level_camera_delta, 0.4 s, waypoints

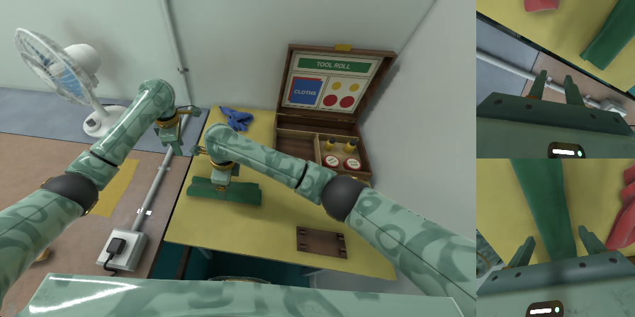R -40 543 291, 0 100 1, 16 -1 99, 85. L -201 501 405, 1 100 -1, 11 -1 -99, 35. Base. Head 3 54. Camera 1380, 0 81 58, 100 0 0

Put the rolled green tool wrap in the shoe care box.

R500503495500500500491 L500500500500500500500 B500500500 E501500
